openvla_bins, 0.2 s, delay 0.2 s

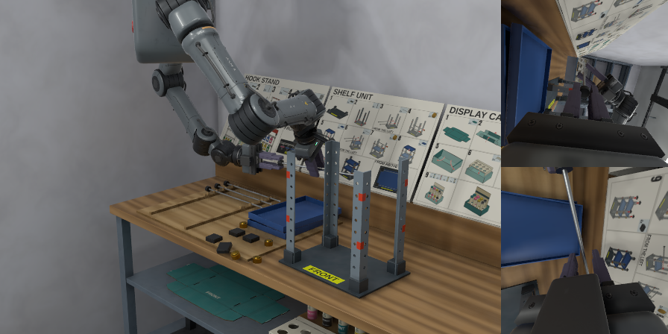R 200 4 2013, 29 71 64, 48 -69 55, 30. L 87 -15 2089, 83 15 -53, -1 -96 -28, 18. Base. Camera 754, -1 -96 -28

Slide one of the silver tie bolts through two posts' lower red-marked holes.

123 116 117 128 128 128 81 128 128 128 128 128 128 0 128 128 128
